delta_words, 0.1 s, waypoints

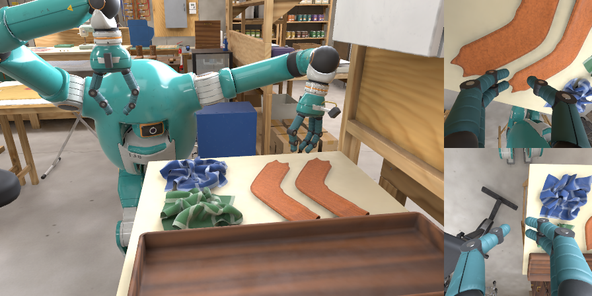R -255 207 749, 0 100 0, 98 0 18, 24, tips 0 -22 145, 12 20 146, -12 20 146. L 213 340 815, -20 97 -9, -80 -22 -56, 29, tips 0 24 146, 12 -23 147, -12 -23 147. Base. Camera 1219, 0 39 92, 100 1 0

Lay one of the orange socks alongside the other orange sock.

R right 0 open 1t500500500i500500500m500500500 L right 28 down 18 away 20 tipnear 1 ccw 11 open 1t500501500i500500500m500500500 B500500500
